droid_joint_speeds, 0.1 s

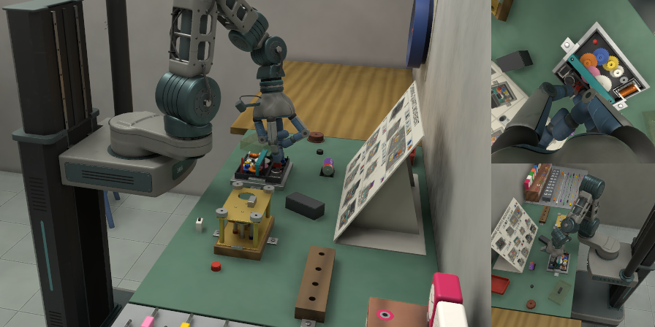R joints 19 -82 0 139 22 45 -44, 400 94 68, 18 -22 -96, -1 97 -22, 6, tips 0 -12 159, -23 0 98, 0 13 158, -21 0 124. Torso joints 535. Base. Camera 650 -1205 617, -23 89 -40, 97 26 2

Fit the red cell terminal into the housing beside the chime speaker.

[-0.03, 0.00, 0.07, -0.03, -0.01, -0.03, 0.04, 0.98, 0.000, 0.000, 0.000, 0.000, 0.000, 0.000, 0.000, 0.000, 0.000, 0.000, 0.000, 0.000, 0.002, 0.000, 0.000, 0.00]
